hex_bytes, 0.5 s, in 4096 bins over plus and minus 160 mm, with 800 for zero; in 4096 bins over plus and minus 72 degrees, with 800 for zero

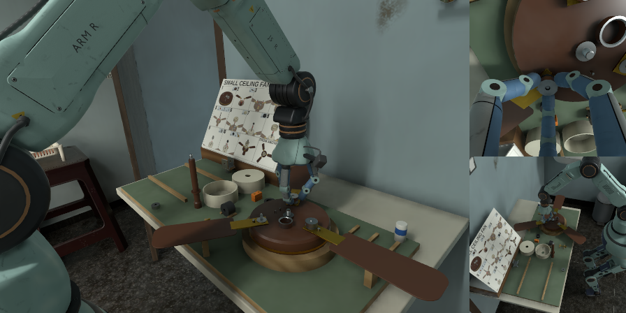R 113 342 623, -1 100 -1, -100 -1 5, 21, tips 0 -19 146, 16 9 146, -16 10 146. Base. Camera 1198, -3 35 94, 100 8 0

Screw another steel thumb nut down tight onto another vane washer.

8048017FF803802E84F5E80081F7F77E27EF7F48207DA7EF800800800
